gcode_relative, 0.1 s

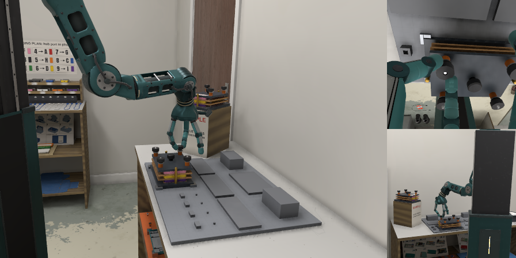R 358 313 106, -4 -8 -100, 0 -100 8, 69, tips 0 -22 153, 73 42 153, -19 11 155. Base. Camera 567 -718 425, -16 96 -24, 98 17 3

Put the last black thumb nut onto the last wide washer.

G91 G1 X0.0 Y0.0 Z0.0 A0.0 B0.0 C0.0 S66.1
M100 (thumb) 0.0 -3.2 -0.3
M100 (index) 1.1 0.5 -1.0
M100 (middle) -3.1 1.7 0.5
